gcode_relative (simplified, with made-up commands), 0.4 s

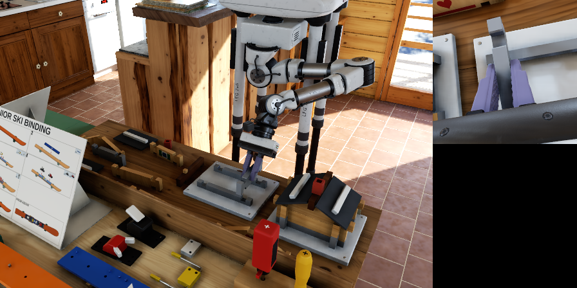R 703 159 74, 63 -2 -78, -2 -100 1, 15. Base. Camera 1568 524 750, -75 -41 -52, -48 88 0

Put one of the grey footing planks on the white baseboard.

G91 G1 X-0.2 Y4.1 Z-11.4 A-0.1 B-0.1 C-1.1 S0.0
